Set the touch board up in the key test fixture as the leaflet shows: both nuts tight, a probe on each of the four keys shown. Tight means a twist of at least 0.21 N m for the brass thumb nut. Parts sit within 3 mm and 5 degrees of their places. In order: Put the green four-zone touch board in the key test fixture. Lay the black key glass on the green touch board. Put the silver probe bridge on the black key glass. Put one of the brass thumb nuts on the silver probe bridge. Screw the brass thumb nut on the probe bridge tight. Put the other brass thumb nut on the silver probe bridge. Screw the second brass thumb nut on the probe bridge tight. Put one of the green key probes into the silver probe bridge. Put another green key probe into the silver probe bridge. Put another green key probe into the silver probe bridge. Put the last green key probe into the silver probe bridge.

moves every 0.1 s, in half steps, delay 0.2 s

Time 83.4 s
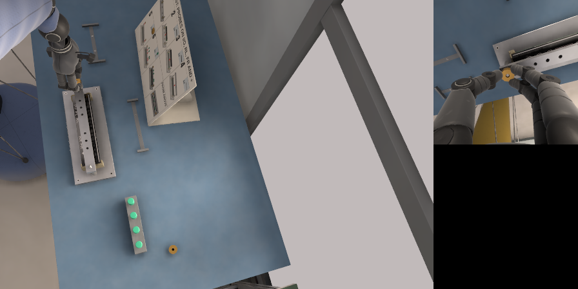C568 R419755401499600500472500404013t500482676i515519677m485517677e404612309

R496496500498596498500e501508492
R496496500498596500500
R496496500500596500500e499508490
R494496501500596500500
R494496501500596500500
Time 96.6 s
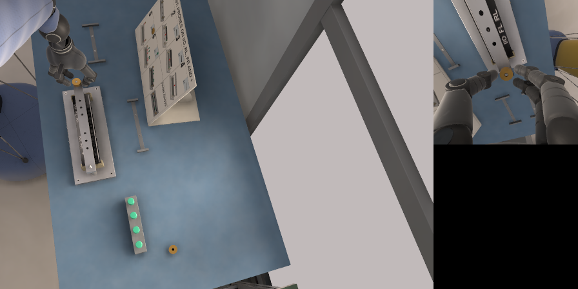C568 R419755401500600500400500499031t500472677i515526678m485526678e405615308

R496498504500402500500e498496498
R496498504502402500500
R496498502502400500500e494494499
R496498502500402500500
R496496502500402500500
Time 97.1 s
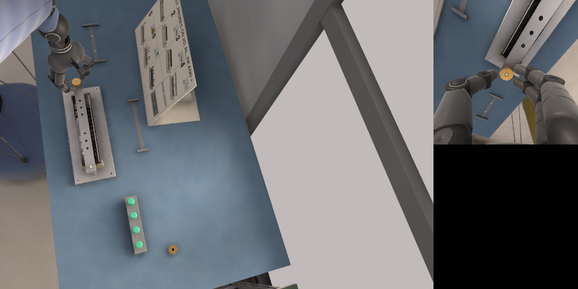C568 R419755401500600500439500421031t500472677i515526678m485526678e404613309

R496498502500402500500e496496498
R496498500500402500500
R496498500500402500500e496494498
R498498500500402500500
R498498500500402500500e496496496
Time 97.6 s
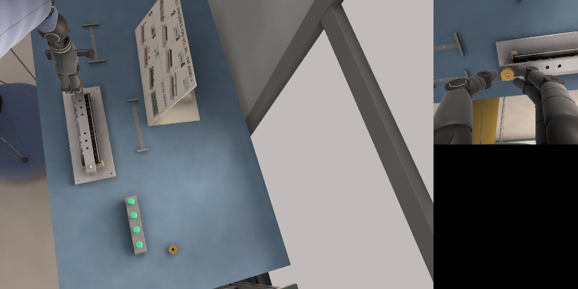C568 R419755401500600500526500403031t500472677i515526678m485526678e404610311

R498498500500402500500
R498496500500416500500e496496496
R498496502500454500500
hold
hold
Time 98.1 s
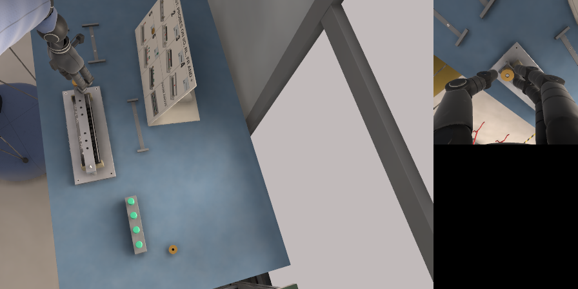C568 R419755400500600500589500454031t500472677i515526678m485526678e403609312

hold
R498498502500502500500t500505500i500496500m500496500
R498498502500504500500
R498498502500504500500t500505500i500496500m500496500
R498498502500506500500t500505500i500496500m500496500
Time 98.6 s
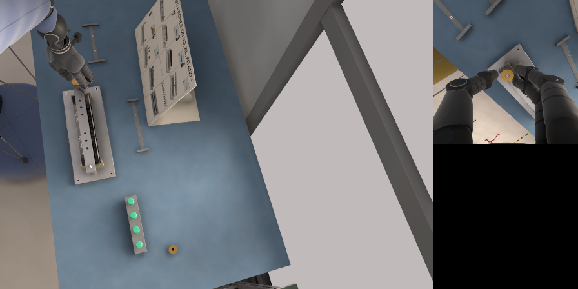C568 R419755400500600500589500454025t500476677i515523678m485524678e403609311

R498498502500510500500t500505500i500496500m500496500
R498496502500514500500t500505500i500496500m500496500
R498496502500528500500t500499500i500501500m500496500
R498498502500546500500t500505498i500497499m500498499e500504496
R498498504500570500500t500515494i500489496m500491497
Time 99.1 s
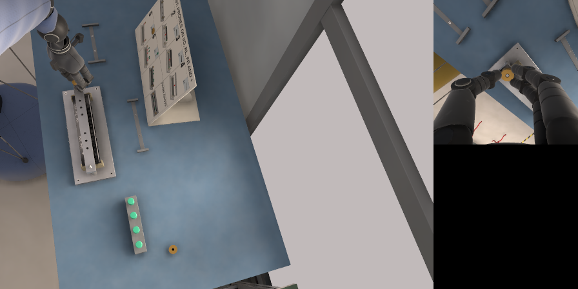C568 R419755400499600500582501443018t500480677i515521678m485519678e403610311

R498498504498588500500t500524489i500482493m500484494
R498498502498594500500t500526488i500480492m500482493e501510494
R498496502498596498500i500480492m500482493
R498496502500596498500t500525488e499506490
R498496502500596500500
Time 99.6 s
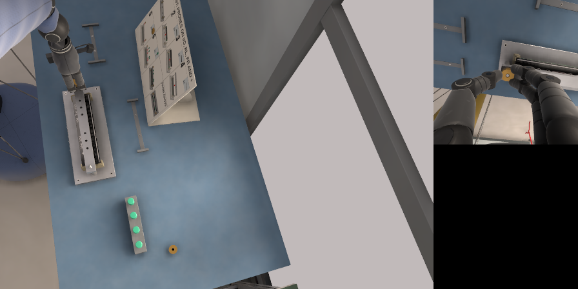C568 R419755401500600500518500402013t500482676i515519677m485517677e404611311

R498496500500596500500
R498496500498596500500e501512490
R496496500498596500500
R496496500498596500500e501508492
R496496500500596500500
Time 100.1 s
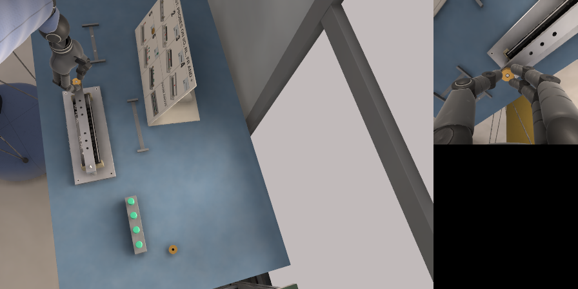C568 R420755401500600500435500424013t500482676i515519677m485517677e405614309

R496496500500598500500e499508490
R494496501498598500500
R494496501498596500500e501508494
R494496503500596500500
R494496501500596500500e499512488
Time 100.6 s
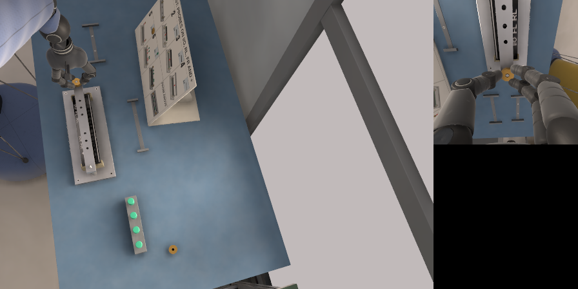C568 R420755400500600500400500503013t500482676i515518677m485517677e405615308

R494496503500596500500
R492496503498596500500e501510492
R492496503500596500500e497506492
R492496505500596500500
R494496505500596502500
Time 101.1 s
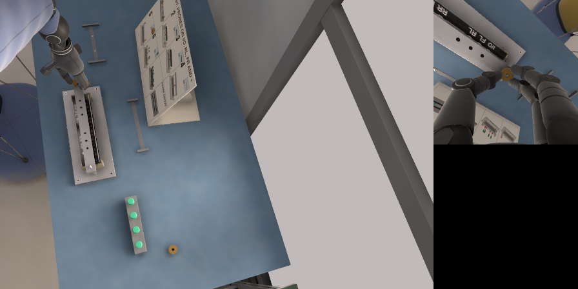C568 R420755400500600500440500580013t500482676i515518677m485517677e405617306

R494496505500596502500e501512490
R494496505500596500500
R494496505498596500500e501510492
R494496505500598500500
R495496507500600500500e499510492
